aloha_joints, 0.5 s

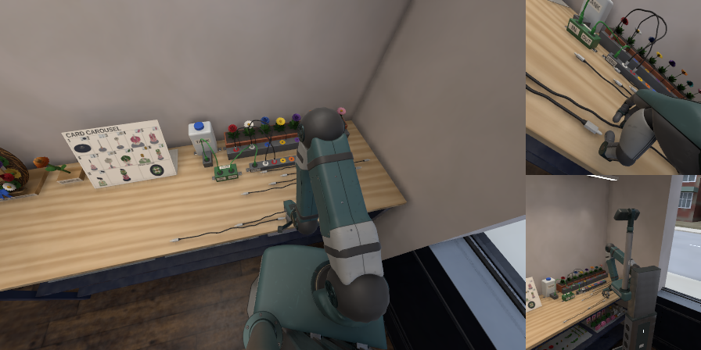R joints -21 58 145 -60 5, 351 132 37, -1 5 -100, 95 30 0, 11, tips 18 29 107, 17 65 108, 6 44 75. Torso joints 775. Base. Head 10 57. Camera 9 185 893, 53 9 -84, 17 -99 0
[-0.368, 1.018, 2.524, -1.048, 0.081, 0.11, 0.018, 0.029, 0.107, 0.017, 0.065, 0.108, 0.006, 0.044, 0.075, 0.775, 0.000, 0.000, 0.000, 0.172, 0.998]

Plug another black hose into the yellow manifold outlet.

[-0.431, 1.080, 2.484, -1.073, 0.099, 0.12, 0.018, 0.029, 0.107, 0.017, 0.065, 0.108, 0.006, 0.044, 0.075, 0.775, 0.000, 0.000, 0.000, 0.172, 0.998]
